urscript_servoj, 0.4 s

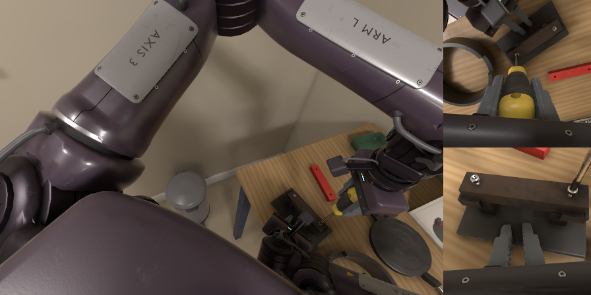R joints 57 25 -117 115 11 -91 -73, 385 -15 884, 73 -6 -68, -8 -100 -1, 13. L joints 118 0 -107 96 -70 26 126, 405 -71 1083, 0 1 -100, 87 49 1, 33. Torso joints 805. Base. Camera 111 43 1507, 48 36 -80, 60 -80 0
servoj([1.0013, 0.4324, -2.0340, 2.0067, 0.1834, -1.5932, -1.2744]) # right
rq_move(224) # right
servoj([2.0518, -0.0054, -1.8707, 1.6668, -1.2282, 0.4466, 2.1931]) # left
rq_move(179) # left
set_torso([0.805])
set_base([0.000, 0.000, 0.0000])

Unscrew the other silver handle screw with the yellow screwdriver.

servoj([0.9804, 0.4422, -2.0226, 1.9921, 0.1812, -1.5718, -1.2865]) # right
servoj([2.0475, -0.0107, -1.8709, 1.6588, -1.2296, 0.4475, 2.5618]) # left
rq_move(254) # left
